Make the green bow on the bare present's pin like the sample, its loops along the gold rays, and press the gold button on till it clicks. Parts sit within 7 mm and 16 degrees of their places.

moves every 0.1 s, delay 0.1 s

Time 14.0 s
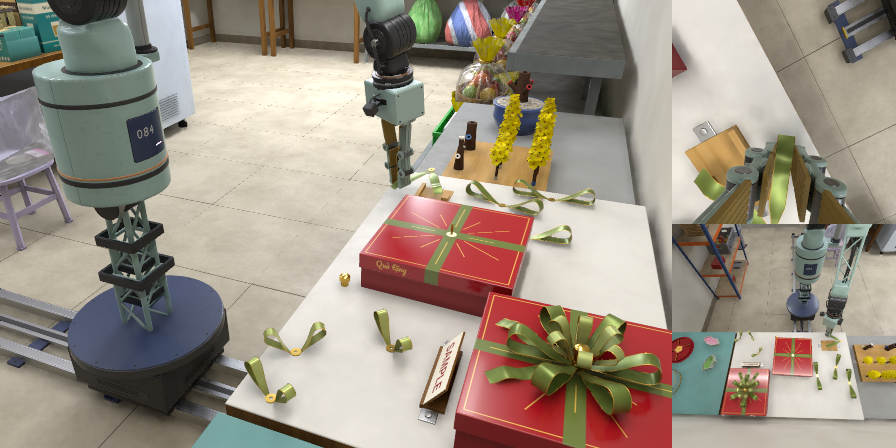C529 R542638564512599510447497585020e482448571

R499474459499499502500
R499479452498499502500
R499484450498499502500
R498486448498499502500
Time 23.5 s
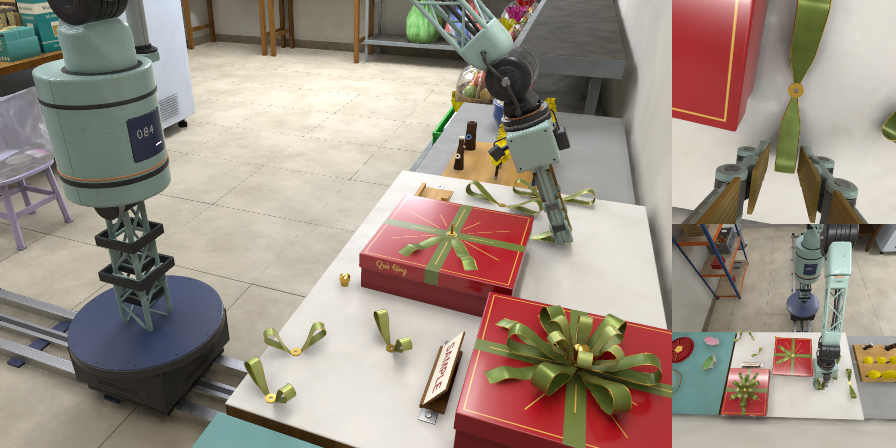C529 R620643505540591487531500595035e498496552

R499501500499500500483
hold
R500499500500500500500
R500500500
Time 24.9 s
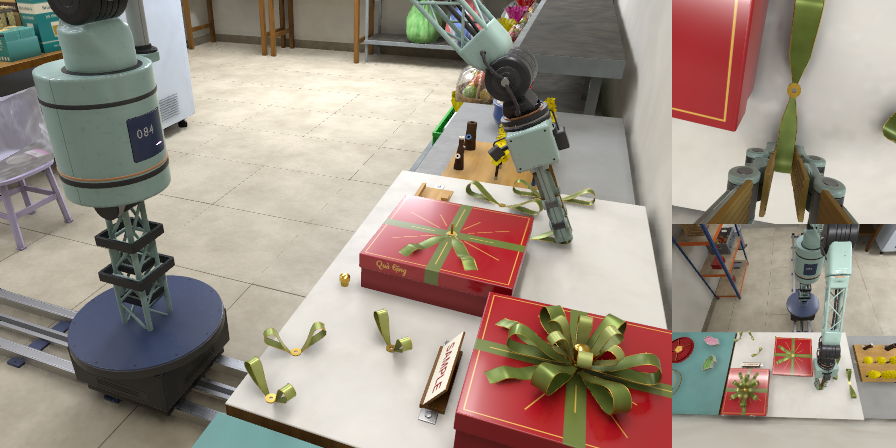C529 R620643504540591487531500595019e498496552

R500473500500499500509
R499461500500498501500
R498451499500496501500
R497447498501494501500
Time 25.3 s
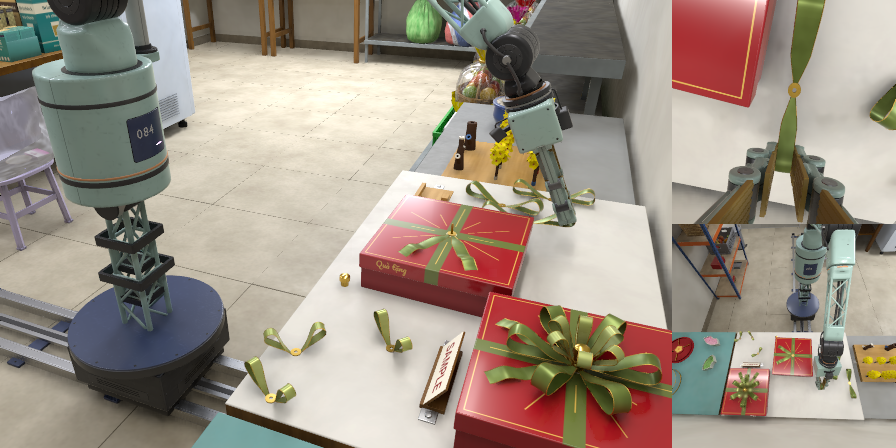C529 R620630505541590487529501596018e496488553

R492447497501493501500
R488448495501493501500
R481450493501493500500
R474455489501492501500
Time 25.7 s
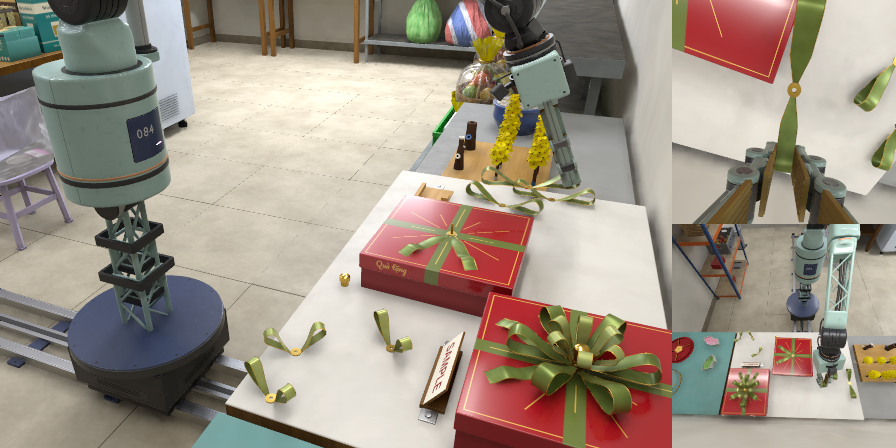C529 R616608503542590491519501598019e489473552

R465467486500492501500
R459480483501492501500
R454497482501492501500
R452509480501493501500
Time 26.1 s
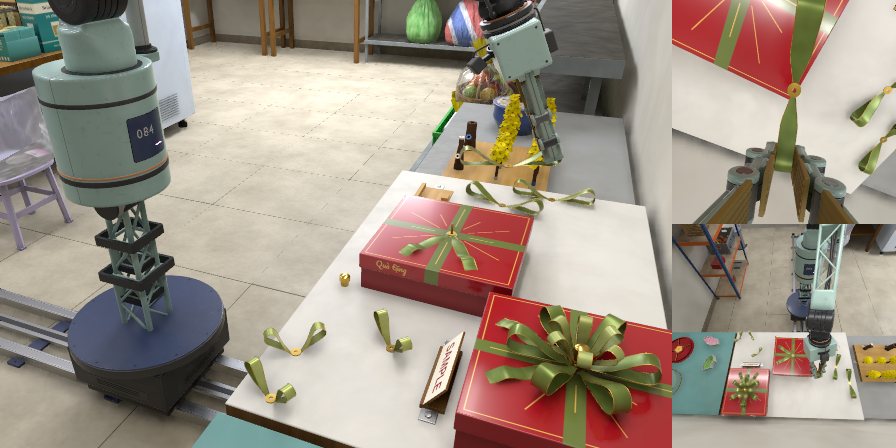C529 R601596497543590495509501600019e478457548

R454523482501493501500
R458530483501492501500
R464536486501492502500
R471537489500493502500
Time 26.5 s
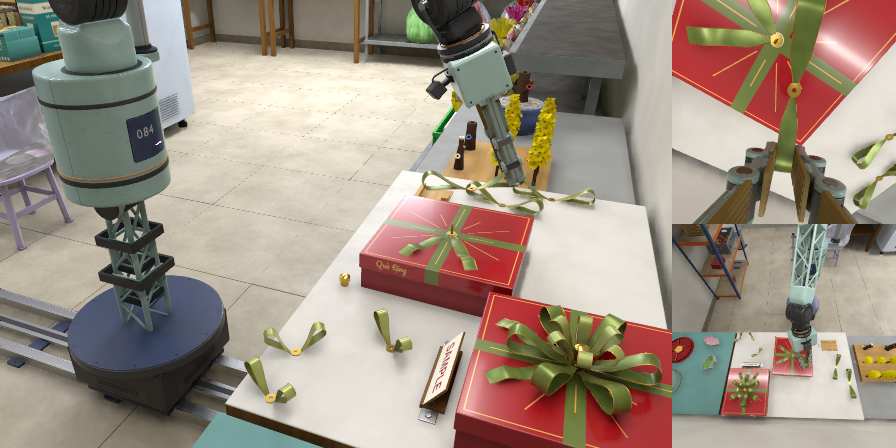C529 R582606490543590501497501600019e470453539

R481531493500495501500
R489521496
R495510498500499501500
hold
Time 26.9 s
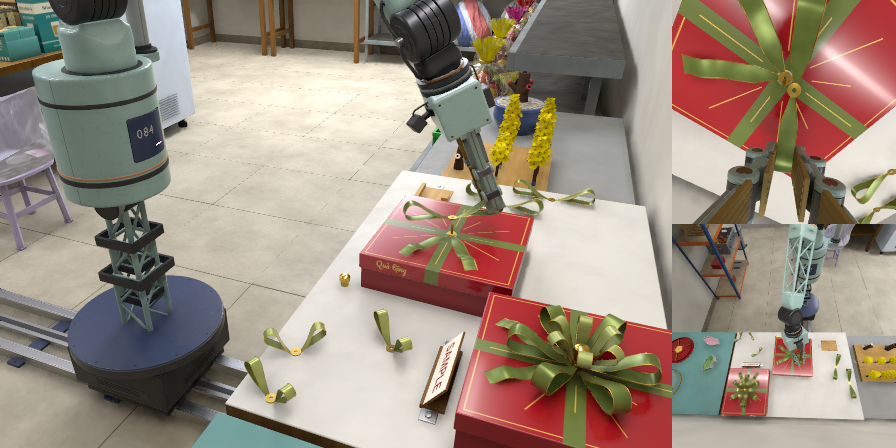C529 R575617487543590503491500600019e469458533

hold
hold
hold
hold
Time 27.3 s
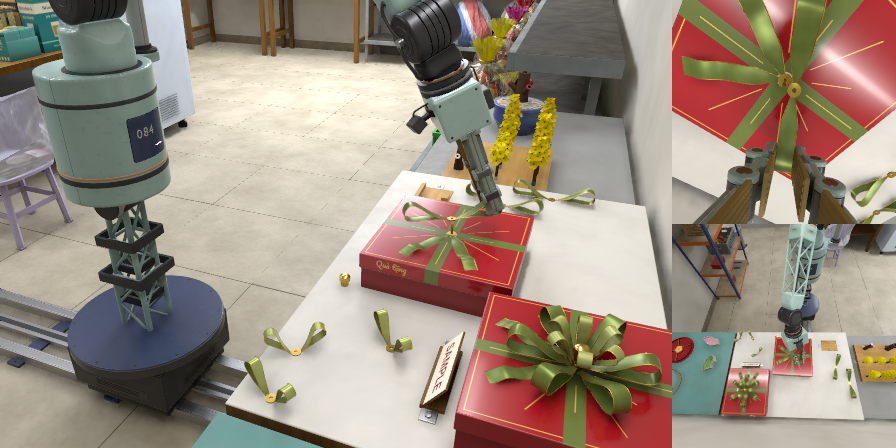C529 R575617487542591503491500600019e470458532

R500500497
R501500494
R501502493
R501504494
R501505496
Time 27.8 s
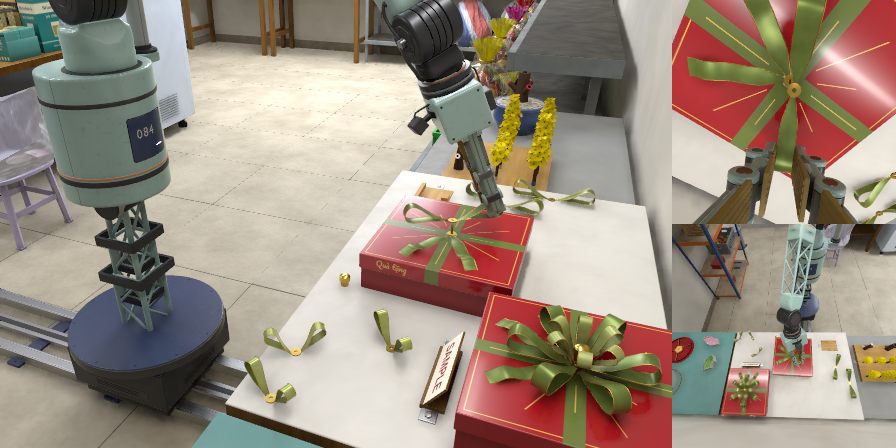C529 R575617485542591503491500600019e470459531

R500507498
R500509500
R500512500
R500511500
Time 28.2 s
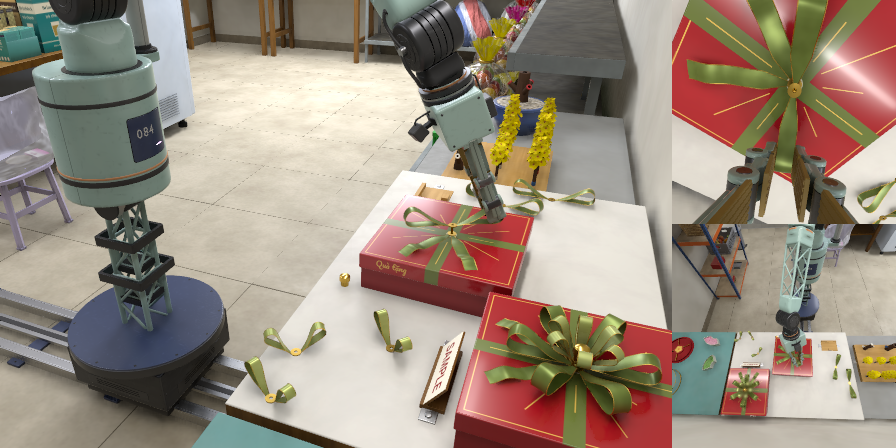C529 R575620484542591504491500600019e471462530

R500508500
R500504500
hold
hold
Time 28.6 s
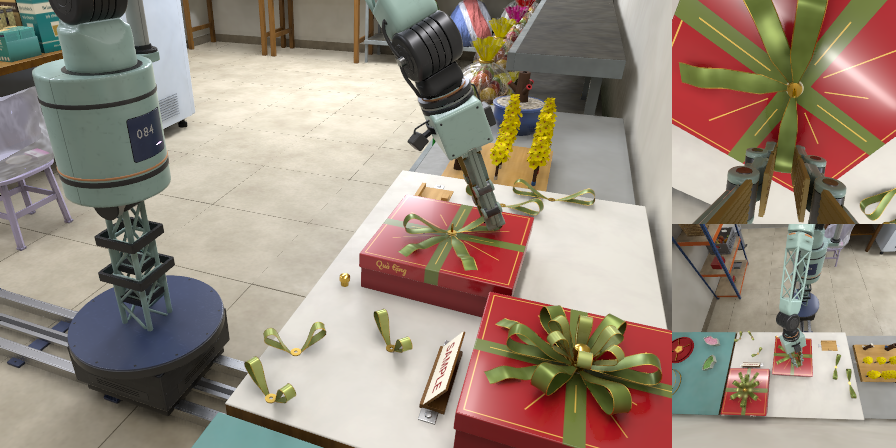C529 R576624484542591503491500600019e471464529

hold
hold
hold
R500500501
hold
hold
hold
R500500500500500500513
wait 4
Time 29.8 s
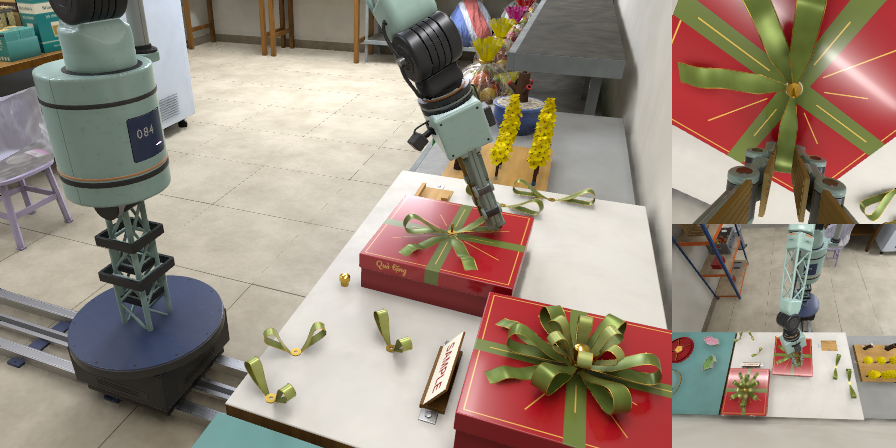C529 R576624484542591503491501600019e472464530

hold
hold
hold
hold
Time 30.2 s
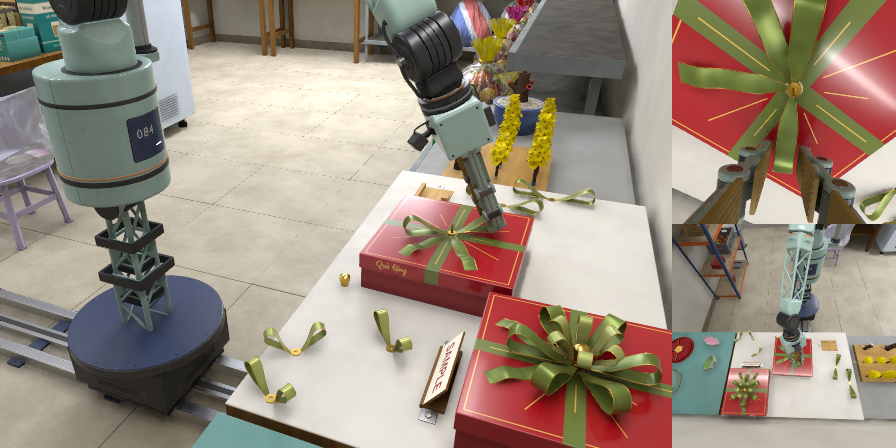C529 R576624484542591503491501600032e472464530

hold
hold
R500495500
R500488500
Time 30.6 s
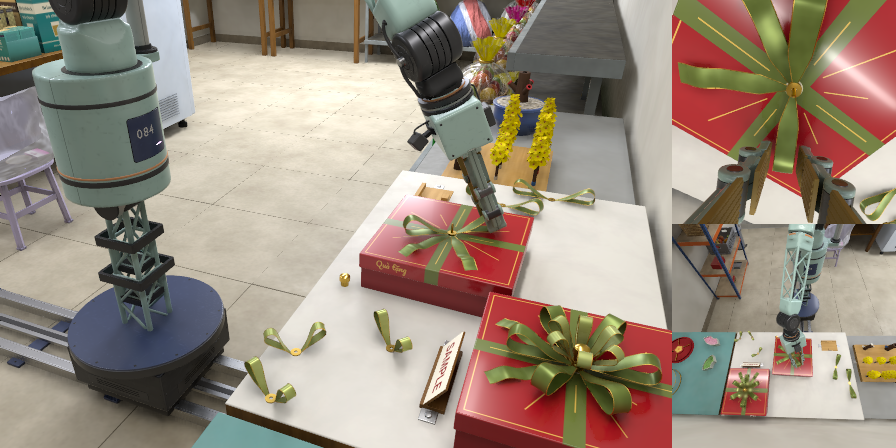C529 R576624484542591503491501600032e472464530

R500477501
R502471503500502500500
R507469511500505500500
R513476522501509501500
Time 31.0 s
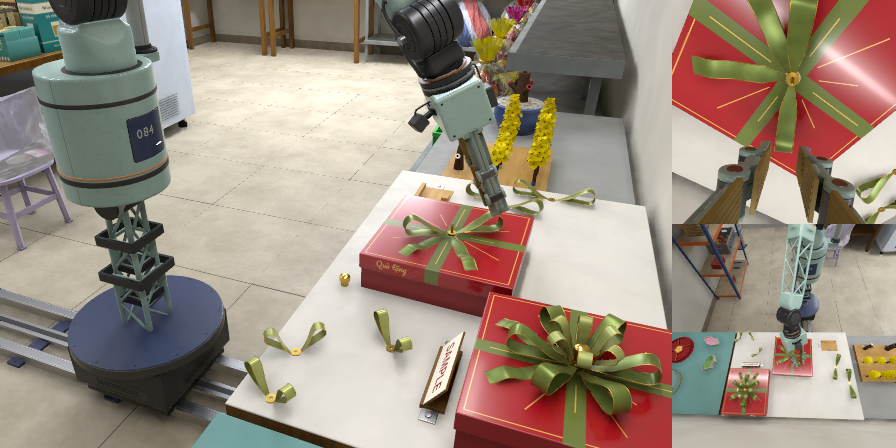C529 R576614485543590502493501600032e469458532

R520488533500513501500
R523499541500515501508
R524507542500515500500
R522509538500514500500
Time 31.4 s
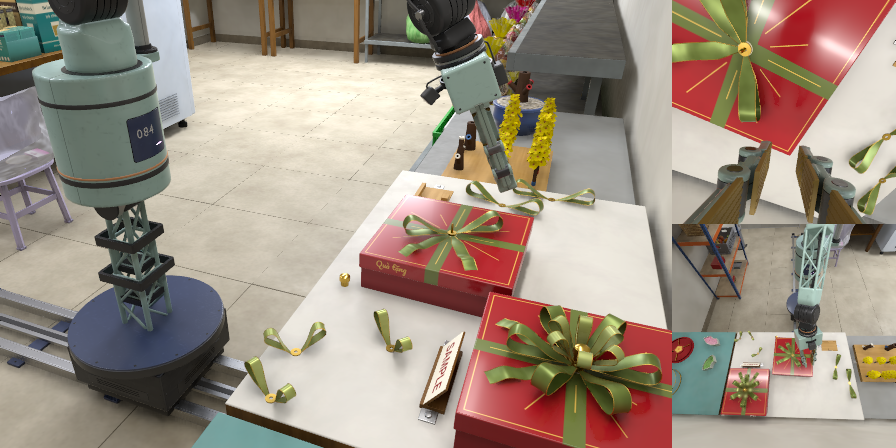C529 R584610500542591495512500599033e473452544

R520511533500513500500
R519511531500512500500
R518511529500511500500
R517512528500511500500
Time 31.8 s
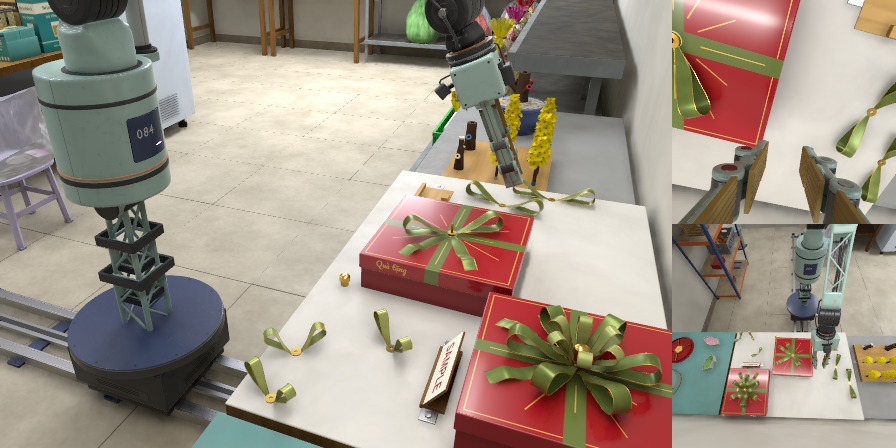C529 R593614513540591488530500595040e480454556

R516512528499511499500
R517513528499511499500
R518513529500512500500
R519516528500512500500
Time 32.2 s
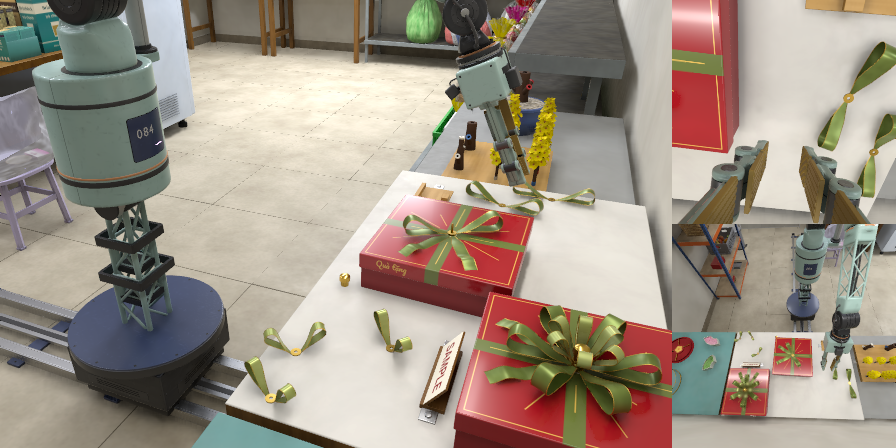C529 R600619525538591481545500589040e487459566

R520519530500513500500
R522521532500514499500
R518520525499512499500
R513515515499509499500
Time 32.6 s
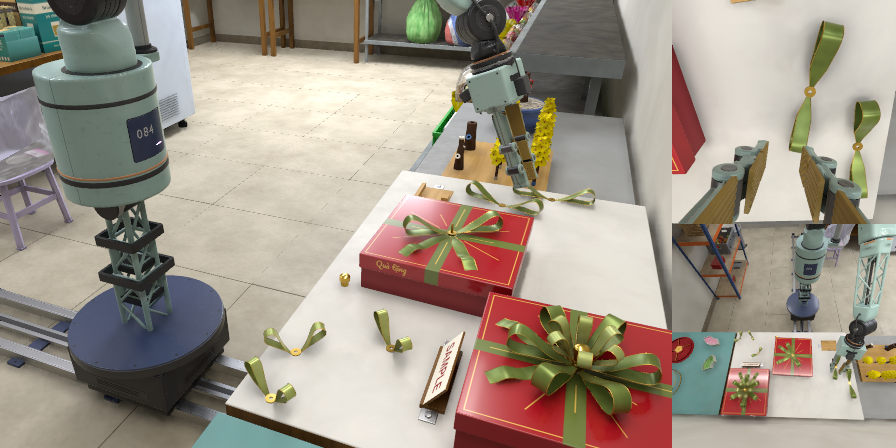C529 R608628538533591475561500579040e496468578

R507507507
hold
hold
hold
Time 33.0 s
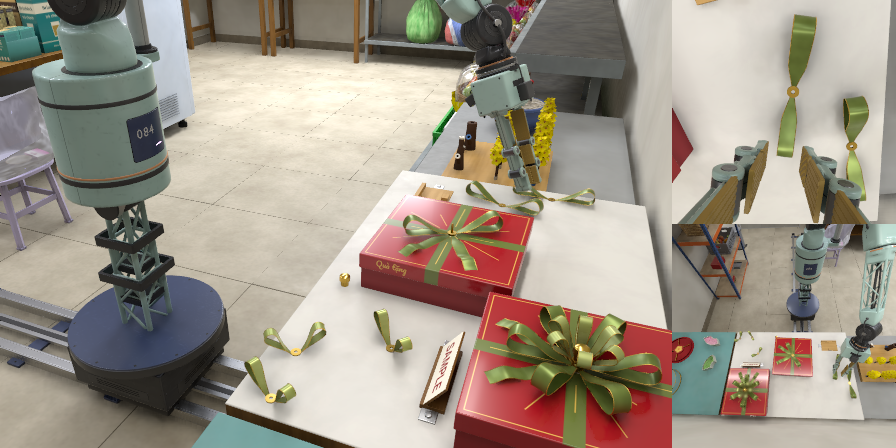C529 R611631541532591472566500575040e499473582

R502505499
R504510497500500500495
R506518495
R508522494
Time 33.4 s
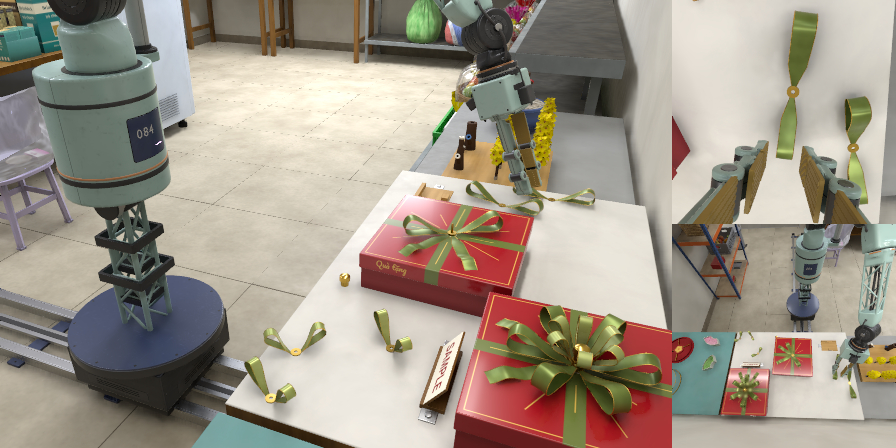C529 R612633540532591472566500576039e500475582

R509523493
R507520494
R504512496500499499500
R502506498
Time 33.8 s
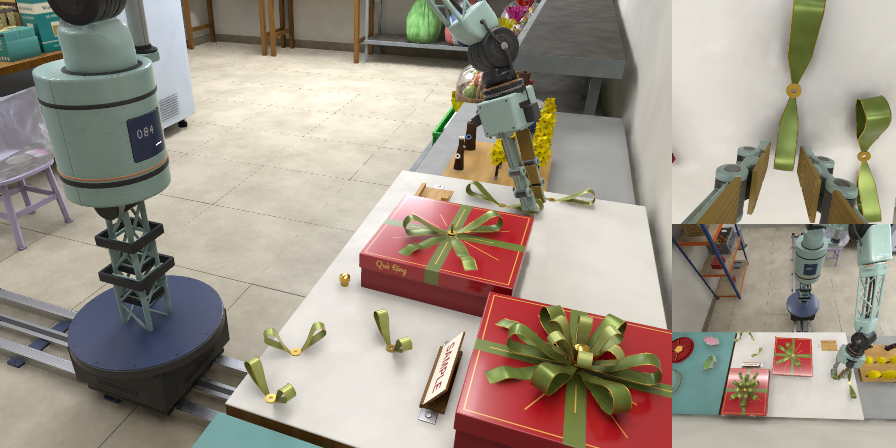C529 R615642538531591473566500576035e503485580

hold
R501500499
hold
R500500500500500500483
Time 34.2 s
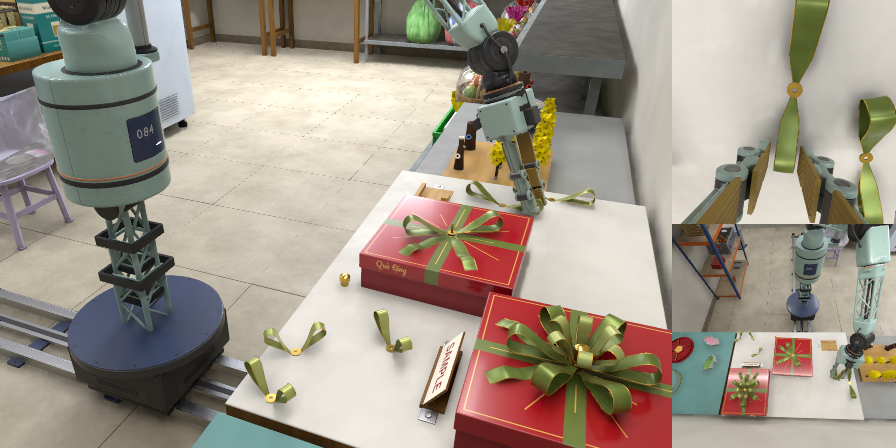C529 R615643537532591473565500576035e504486579

hold
hold
hold
hold
hold
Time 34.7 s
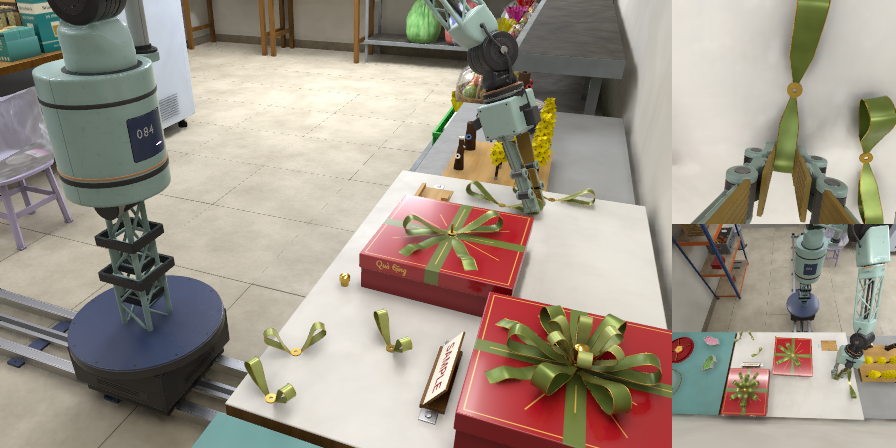C529 R615643537532591473565500576021e504486579

hold
hold
R500495499500501500500
R498488497500503500500
R493476493500507500500
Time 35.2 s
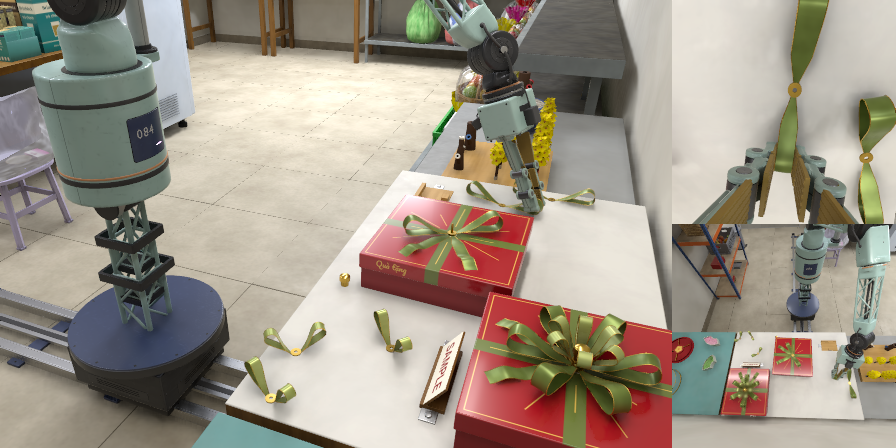C529 R615643537532591473565500576019e504485579

R488467486500511500500
R480464478500515501500
R475465470500518501500
R470469465500519501500
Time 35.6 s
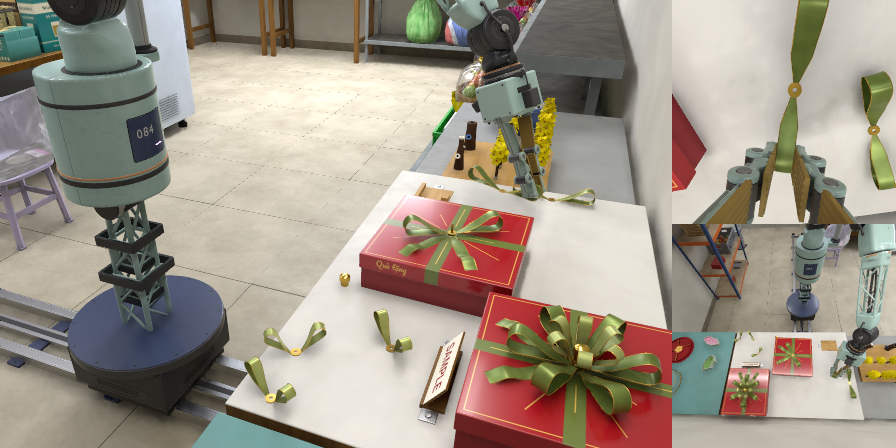C529 R610630532529590468576499565019e500476579

R468472463500519501500
R467477462500519501500
R467478461500520502500
R465480460499520502500
